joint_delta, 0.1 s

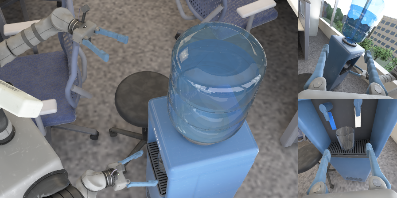R joints -19 10 -41 109 -54 -66 -84, 418 -114 740, 92 -21 -34, -22 -97 0, 124. L joints 13 50 -3 110 -74 65 -62, 522 216 1090, 37 -93 -7, -89 -38 25, 124. Camera -1 -620 2227, 35 43 -83, 79 -62 2

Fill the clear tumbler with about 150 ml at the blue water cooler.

R500498502500503499498500
